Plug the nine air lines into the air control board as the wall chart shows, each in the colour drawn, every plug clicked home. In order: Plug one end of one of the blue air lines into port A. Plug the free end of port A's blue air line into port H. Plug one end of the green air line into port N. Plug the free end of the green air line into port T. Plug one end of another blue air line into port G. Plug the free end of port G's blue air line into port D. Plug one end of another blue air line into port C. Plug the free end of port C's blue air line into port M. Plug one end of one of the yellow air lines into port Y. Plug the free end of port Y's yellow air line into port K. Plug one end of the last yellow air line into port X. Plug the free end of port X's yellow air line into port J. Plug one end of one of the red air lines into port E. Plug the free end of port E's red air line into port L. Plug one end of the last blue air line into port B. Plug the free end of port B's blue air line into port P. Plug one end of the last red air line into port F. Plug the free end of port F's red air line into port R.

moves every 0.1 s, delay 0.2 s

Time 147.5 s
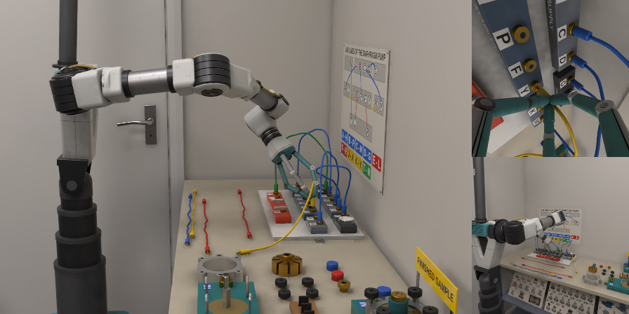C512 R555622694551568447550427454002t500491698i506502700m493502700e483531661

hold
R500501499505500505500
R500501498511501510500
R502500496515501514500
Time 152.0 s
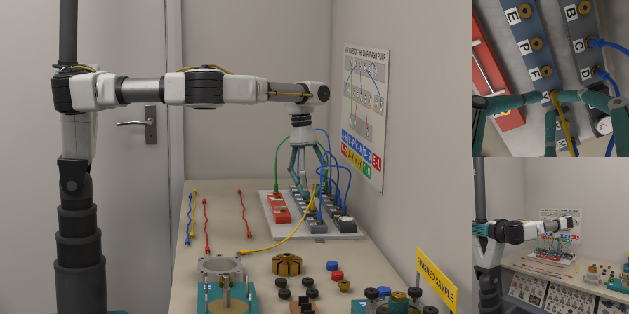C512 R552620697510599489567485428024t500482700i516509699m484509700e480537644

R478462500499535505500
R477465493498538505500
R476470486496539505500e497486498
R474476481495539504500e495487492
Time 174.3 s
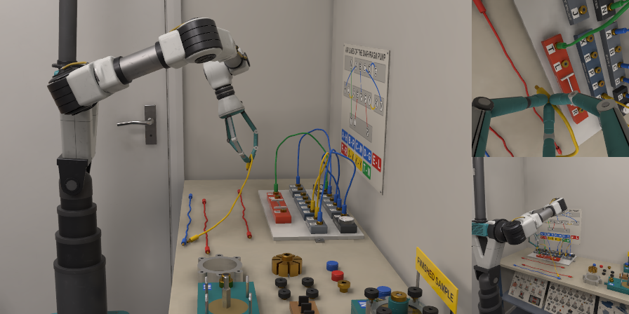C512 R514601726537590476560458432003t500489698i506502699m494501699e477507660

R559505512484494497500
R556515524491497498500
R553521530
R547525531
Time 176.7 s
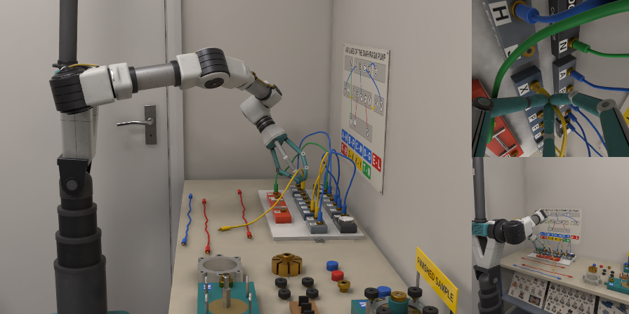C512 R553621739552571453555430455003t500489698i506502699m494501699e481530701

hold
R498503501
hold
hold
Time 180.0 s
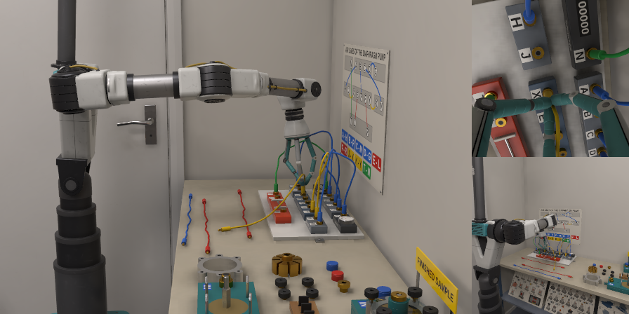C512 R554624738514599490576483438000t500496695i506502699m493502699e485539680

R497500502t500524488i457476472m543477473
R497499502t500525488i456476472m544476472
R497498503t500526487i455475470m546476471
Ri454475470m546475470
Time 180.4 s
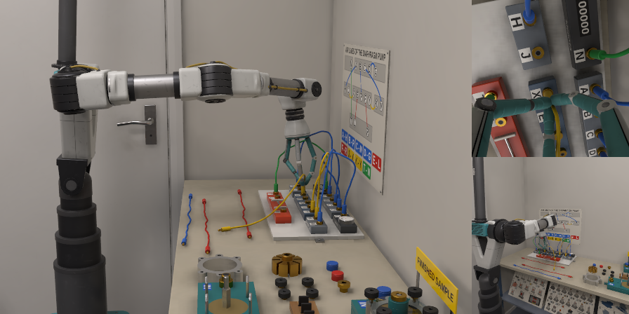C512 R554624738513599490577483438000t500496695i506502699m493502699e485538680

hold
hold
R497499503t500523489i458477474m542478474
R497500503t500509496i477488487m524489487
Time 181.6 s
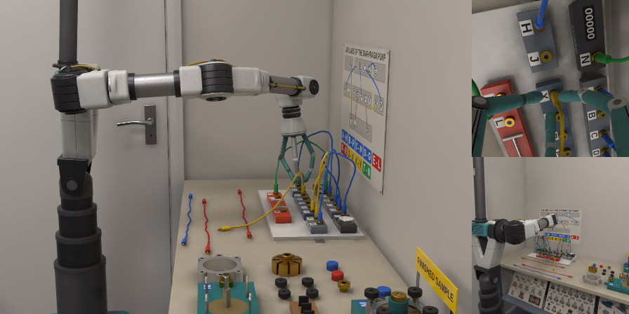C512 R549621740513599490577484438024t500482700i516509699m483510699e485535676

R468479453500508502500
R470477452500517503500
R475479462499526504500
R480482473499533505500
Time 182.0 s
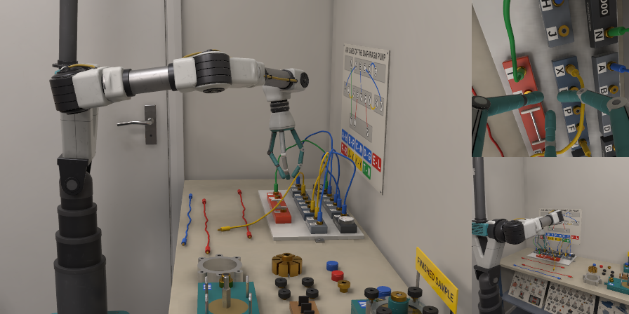C512 R539615727512599490574484434022t500483700i515509699m485509699e482527658

R483489481498536506500
R485494484497538505500
R486499483495539504500
R486501482494539504500
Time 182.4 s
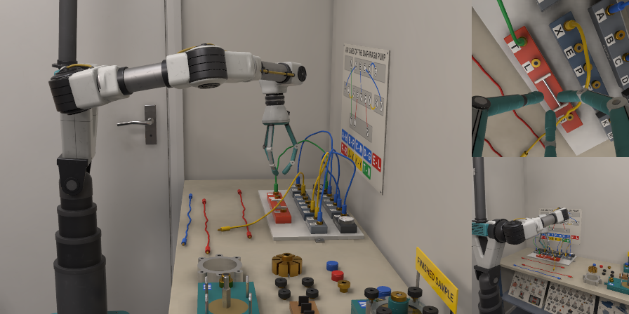C512 R532610717502599486545487412022t500483700i515509699m485509699e481525653

R486504481493538503500e501502500
R486505481492538503500e500502499
R486506481491538502500
R486506481490538502500
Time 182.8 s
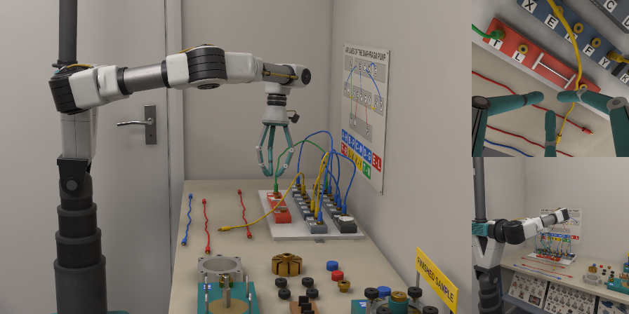C512 R526611710491598481503481402022t500483700i515509699m485509699e481526653

R485507480489537501500
R486508480488537501500
R485508481487536500500
R486508481486536500500
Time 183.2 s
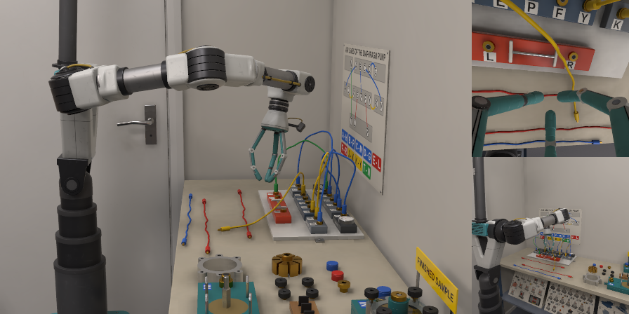C512 R521613703479595477461470413022t500483700i515509699m485509699e481527651

R486509481485536500500
R486509481484536499500
R486510481483535499500e501507500
R486510482482534498500e502506502
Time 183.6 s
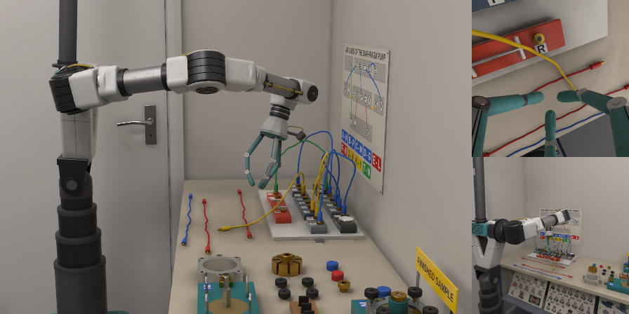C512 R516616696469591473430458442022t500483700i515509699m485509699e481529651

R487511482481534498500e502507503
R487513483480533498500
R488514483479533497500
R488516484478532497500
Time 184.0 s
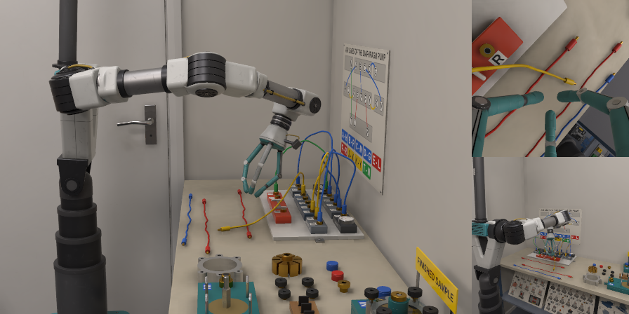C512 R511619689458586469414452484022t500483700i515509699m485509699e481531651

R489516485478530497500
R490516487479527497500
R490514489481523497500
R492512491484519497500
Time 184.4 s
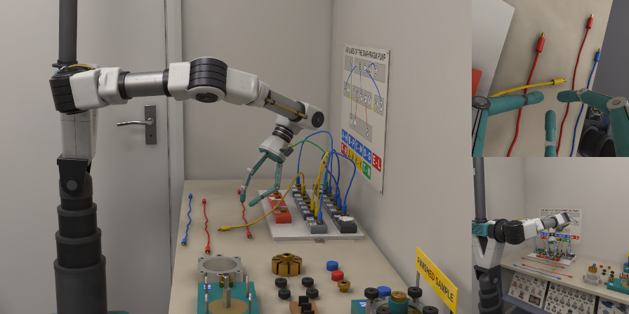C512 R507625683449579466414457528022t500483700i515509699m485509699e482535652

R495507494489513498500
hold
hold
hold
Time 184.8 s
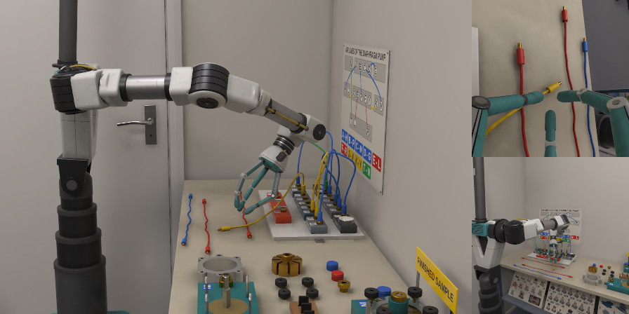C512 R505628680444574464422466552022t500483700i515509699m485509699e483538653

hold
R490507495501503500500
R482515490501507499500
R476523486501509499500
R478525487501509499500
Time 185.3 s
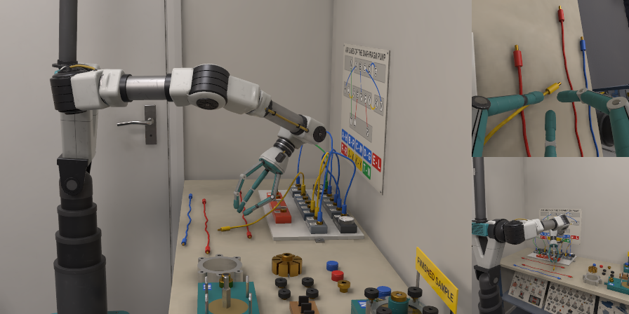C512 R503630679443574465423466555022t500483700i515509699m485509699e482539650

R484524492
R490521496
R495513500
hold
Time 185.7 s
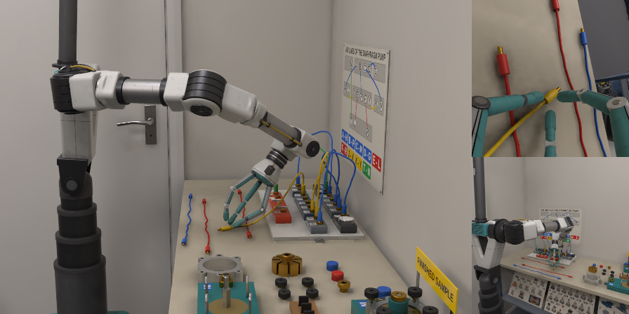C512 R497638675440575471428466561022t500483700i515509699m485509699e480543644

R497505501t500497501
Rm498499501
Rt500496502
Rt500495502
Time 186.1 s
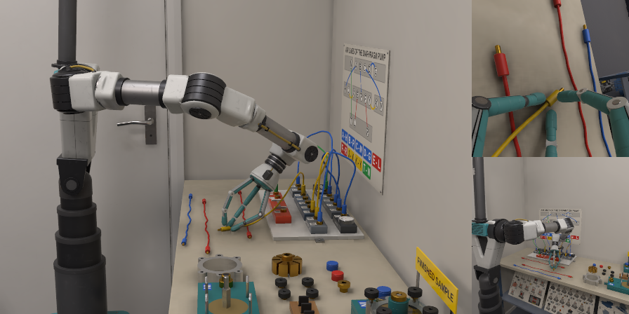C512 R496639675441575471428467561019t500486698i515509699m487509699e480543644

Rt500506502i496498500m509492501
Rt500507503m507492502
Rt500507503m506491502
Rm505490500
Rt500498501m504489498
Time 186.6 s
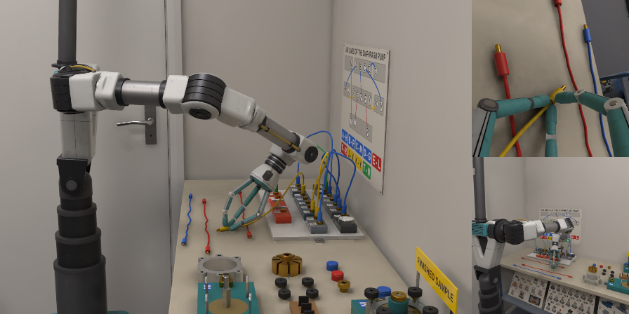C512 R497640675441575471428467561006t500493701i511507699m493505701e480543644

Rt500494499m502490495
hold
hold
Rt500497501m499502500
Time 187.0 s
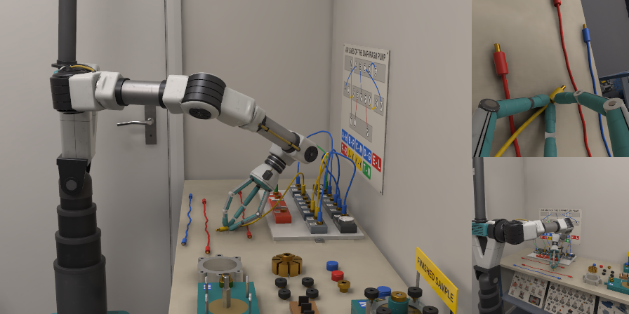C512 R496640676440575471428467561006t500491699i511507699m494503700e480543644

Rt500495502m498503500
Rt500493502m497503500
Rt500490503m497501500
Rt500488504i501499501m498498500
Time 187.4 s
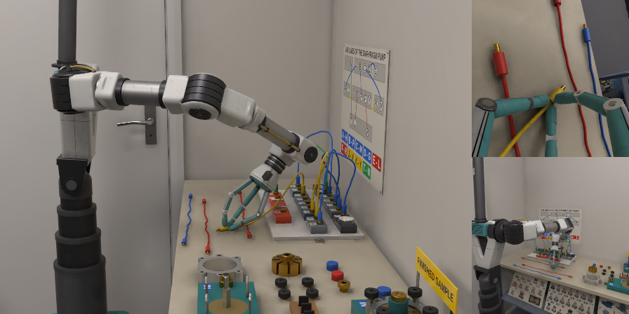C512 R496640675440575471428467561008t500492699i511507699m492507699e480543644

Rt500485504m498496500
hold
Rt500503500i495497499m504497500
Ri494497499
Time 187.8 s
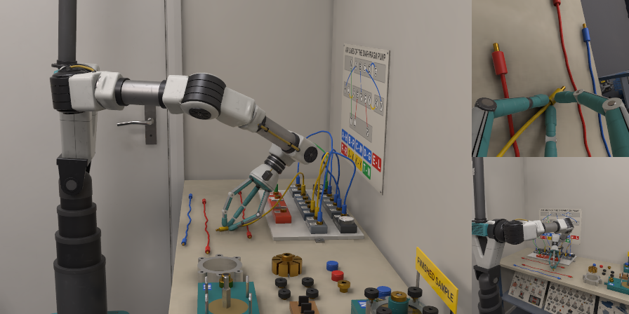C512 R496640676440575471428466561009t500490699i512506700m491505699e480543644

Ri499500499
Rt500504500m500499499
Ri498499499
Rt500504501i499499500m500498500
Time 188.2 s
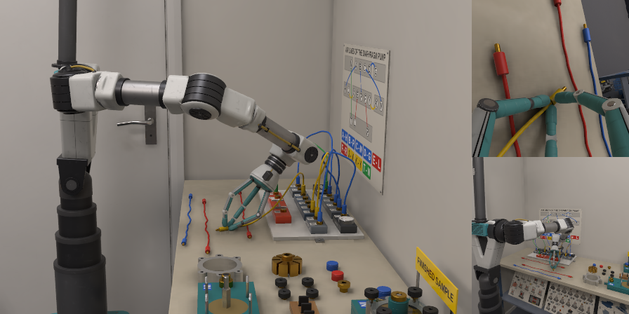C512 R496640675440575471428466561007t500493699i512507700m493506700e480543644

Rt500505498i490494497m509492497
Rt500505497i489493496
R499497501t500506497m510491496
R501487502
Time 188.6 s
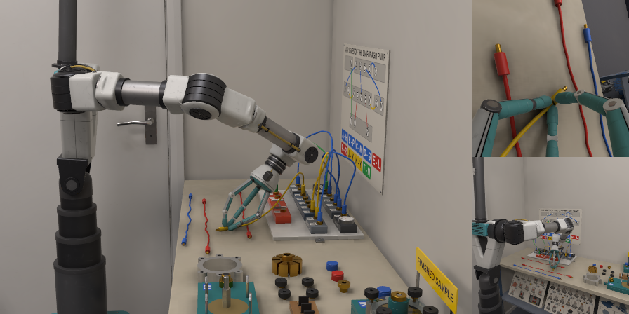C512 R496640675440575471428466561006t500495699i512507700m494506700e480543644

R505474505500500498500e500483501
R507461511501501495500m509493496
R510454521503502490500
R512453533505503483500
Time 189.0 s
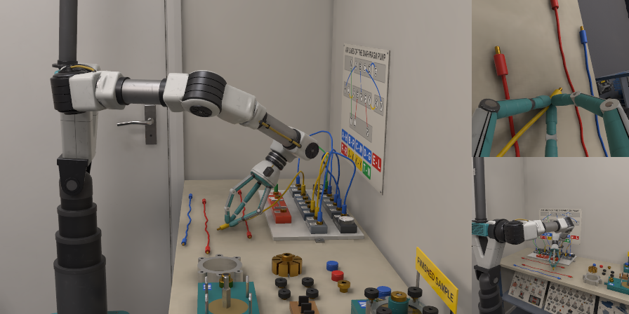C512 R498634677442576471428468561001t500494699i506503698m494505699e480539644

R513456543507504477500
R513459551508505473500
R513462554509505471500
R513463555510506470500
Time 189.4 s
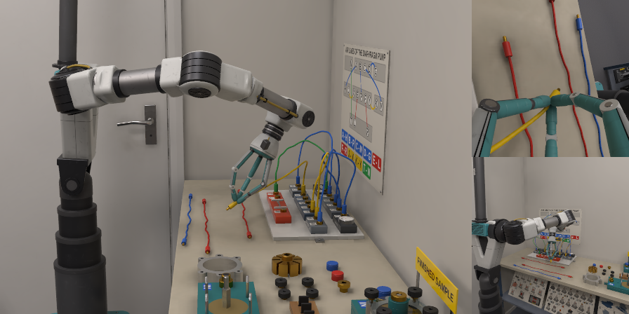C512 R504620690460589479424481562001t500494699i506503698m494505699e477526641

R513465554511506470500
R514466554512506470500e489469498
R516470554512506470500
R520475554513506470500
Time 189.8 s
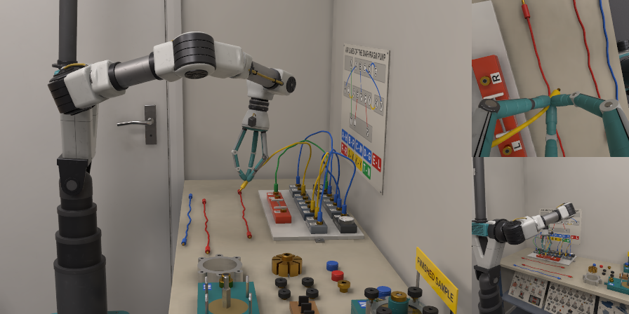C512 R511609709493599492425500567001t500494699i506503698m494505699e473515639

R526482554514506470500
R531489552514506471500
R536496550513505473500
R540502548512504477500
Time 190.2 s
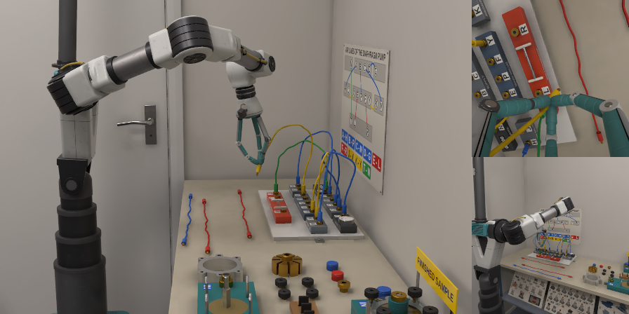C512 R522602727528596506433515573001t500494699i505503698m494505699e472507643

R543508545509502483500
R546513542506501489500e516516537
R545519537
R540524531
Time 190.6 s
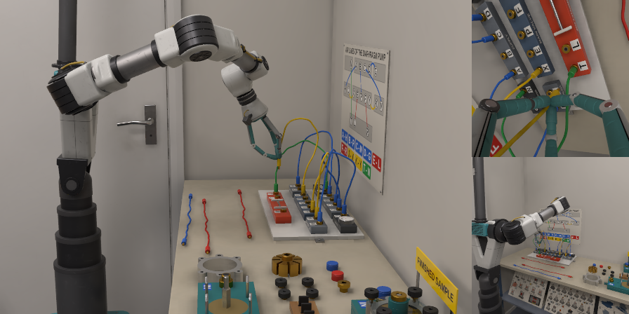C512 R537604744548587515440520577001t500494699i505503698m494505700e476509654

R532526523
R523526516
R514520510
R506512505
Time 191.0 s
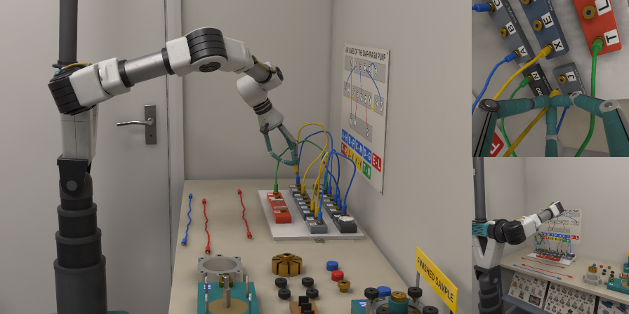C512 R550612752549586516440520577001t500494699i505503698m494505699e481517665

hold
hold
R499499501
hold
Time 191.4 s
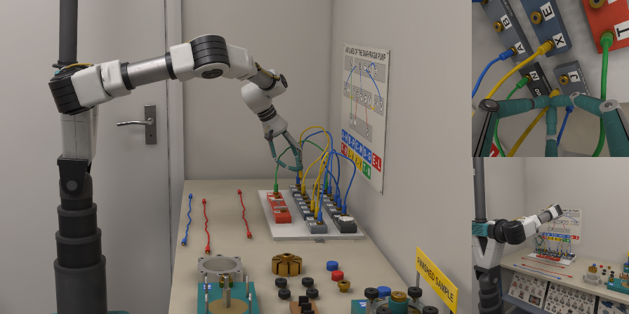C512 R552616754550585516440521577001t500494699i505503698m494505699e482520667

hold
R499503500498500501500
R499508500496500503500
R498511500495500505500
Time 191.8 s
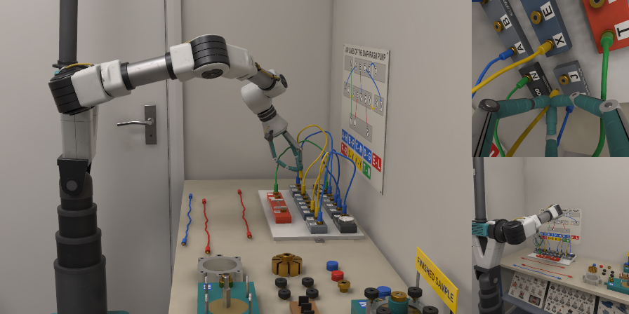C512 R552616754550585515440521577001t500494699i505503698m494505699e482520667

R498510501495500505500
R499507501
R500505502
R501504502
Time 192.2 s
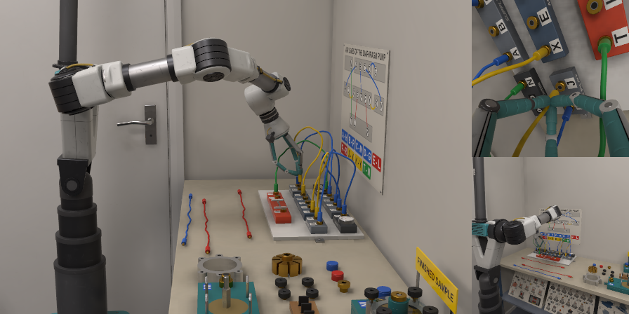C512 R551620753545589511439522576001t500494699i505503698m494505699e483523670

R501504502
R500504502
R499505501
hold
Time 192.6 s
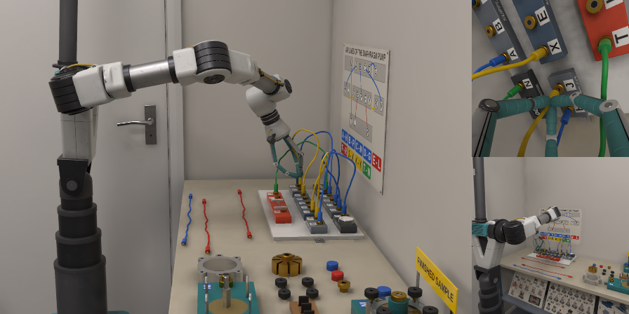C512 R552621754545589511439522576001t500494699i505503697m494505699e483524671

R498504500
R499504500
hold
hold
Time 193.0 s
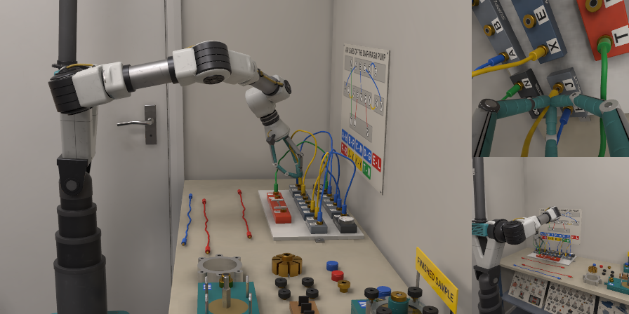C512 R552622754545589511439522576000t500494699i505503697m494505699e483524671

R500499500
R500495500500501501500
R502494498503501504500
R503495497506500506500
R502498497506500505500
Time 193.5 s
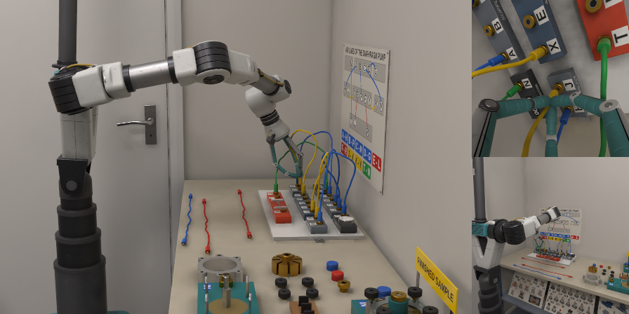C512 R552621754544589511439521576000t500494699i505503697m494505699e483524671

R500502498504500503500
R499504500
R498506501
Rt500501500i502500501m502497499
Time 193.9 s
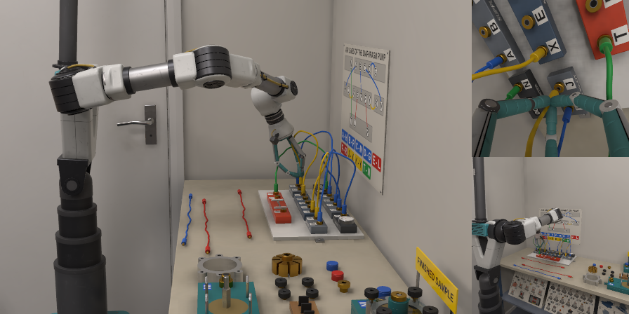C512 R553621753540590516438513578000t500494699i505503697m494505699e483527667

Rt500506498i495497499m508493496
Rm509493496
hold
hold
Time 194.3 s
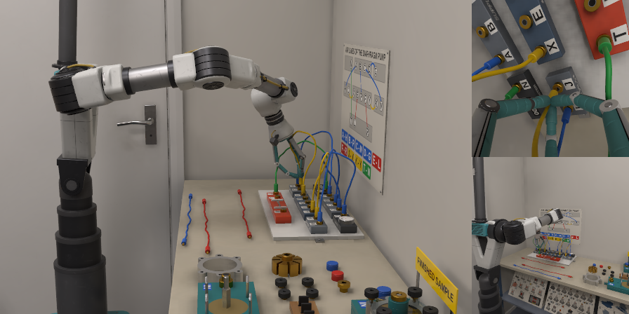C512 R552621753540590516438513578001t500494699i505503698m493506699e483527667

R499499500
R499495500
R499495501499500502500
R499495502499500503500
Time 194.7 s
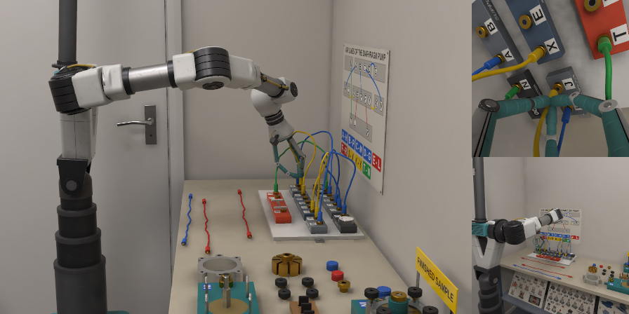C512 R552621753540590516438513578000t500494699i505503698m494506699e483527667

R498498502
R498501502
R498504501
R498506501
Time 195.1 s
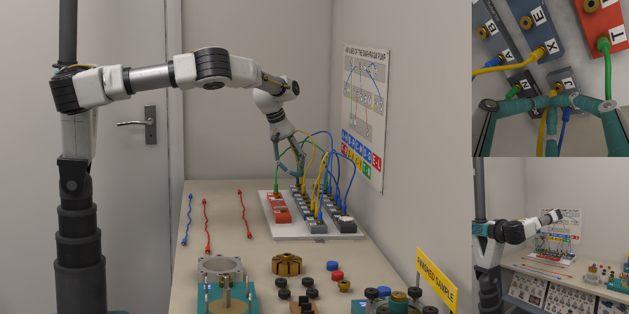C512 R552621753537592515438512578000t500494699i505503698m494506699e484527668

hold
hold
hold
R500499501
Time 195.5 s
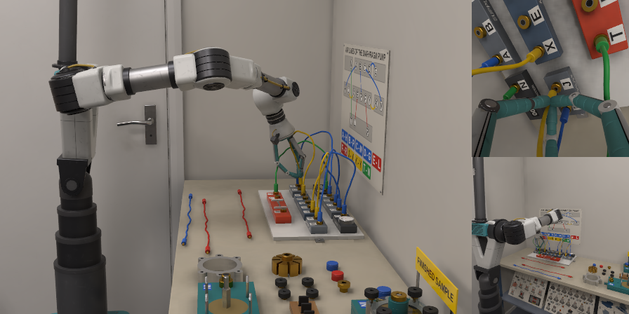C512 R552621753537591516438512578000t500494699i505503698m494506699e484528668

R499495501
R498495501
R496495502500500499500e499495500
hold
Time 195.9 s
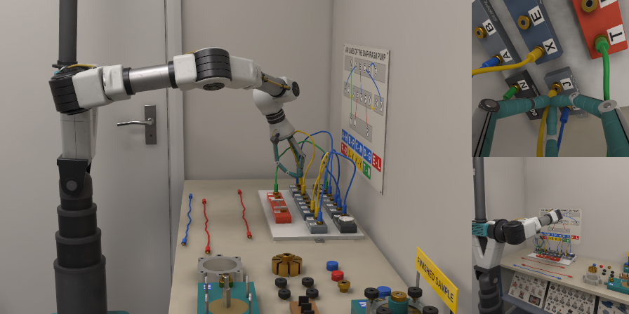C512 R552621753537592515438512578000t500494699i505503698m494506699e484528668

R497498501
hold
hold
hold
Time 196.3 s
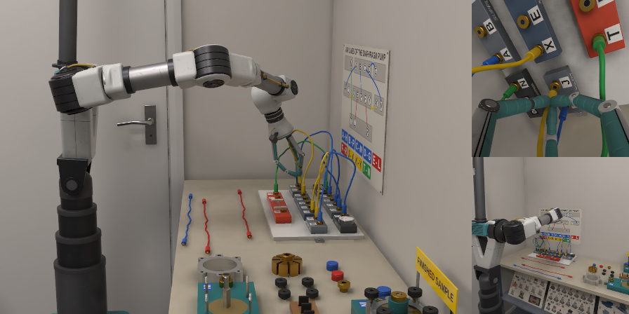C512 R551620754538591516438512578000t500494699i505503698m494506699e483526668

hold
R498500500
hold
R498502500
R499502500
R499504500
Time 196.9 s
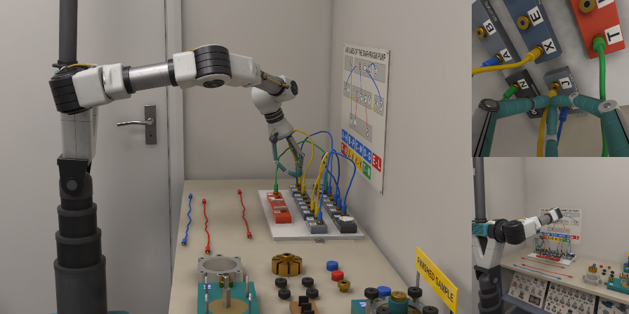C512 R551621753538591516438512578000t500494699i505503698m494506699e483526667

R499505500
R498504501
hold
hold
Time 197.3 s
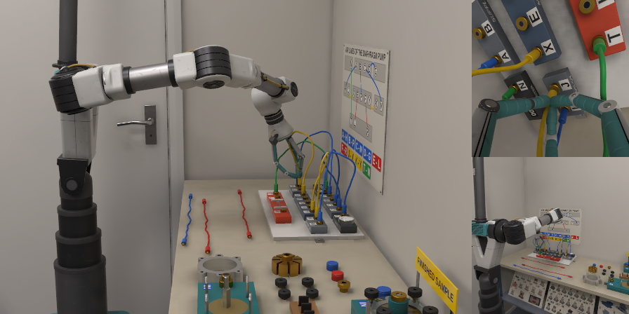C512 R551622753538591516438512578000t500494699i505503698m494506699e483527667

hold
R503502501496501507500
R507503502492502513500
R508504504489502518500
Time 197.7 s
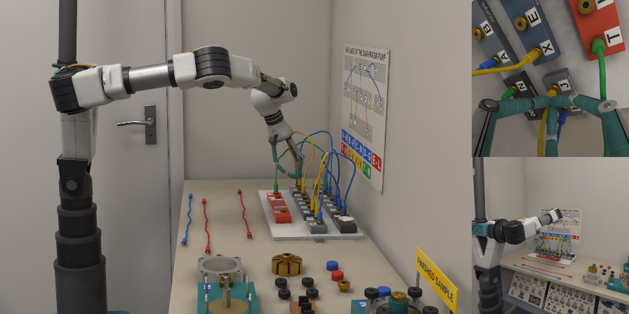C512 R551622753538591516438512578000t500494699i505503698m494506699e484527668

R506505505489501519500
R502504504493501514500i495497498
R499504502t500508497i494496497m511492495
Rt500509497i492495497m512491495
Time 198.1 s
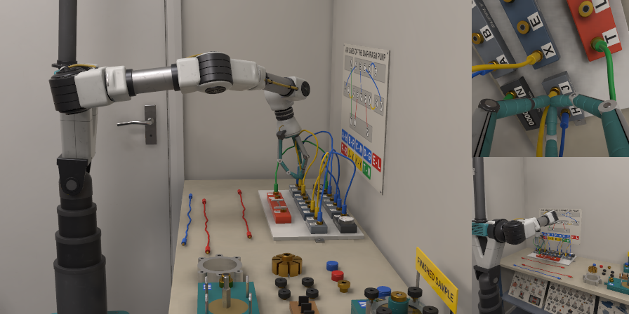C512 R553623753520598504438509578000t500494699i504503698m494506699e484534683

Rt500510496i491494496m514490494
Rt500511496i490494496m515489494
Rt500512496i488493495m516489493
R498504501t500514495i487492494m518488492
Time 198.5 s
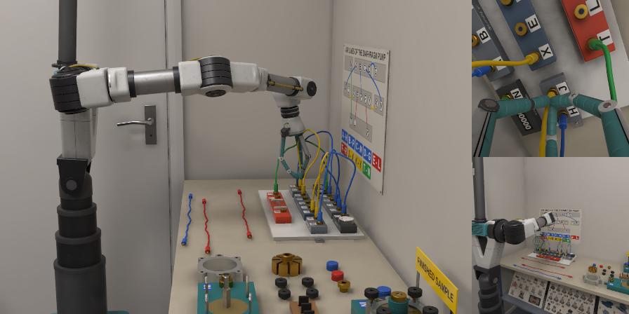C512 R552623754516599503438508578000t500494699i504503698m494506699e484534684

R498505502t500515494i486491493m519487491
R498506502i484491492m520486490
R498509502t500517493i483490491m522486489
R498511501t500518493i482489491m523485489
R497513501499499501500t500519492i481488490m524484488
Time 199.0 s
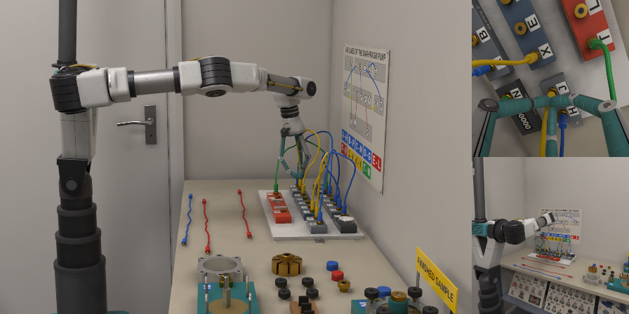C512 R552623754516599503438508578000t500494699i504503698m494506699e484534684

R497515501t500520492i479488489m526483487
R497515501t500521491i478487488m527483486
R498510501t500522491i477486488m528482485
R498507501t500523490i476485487m529481484
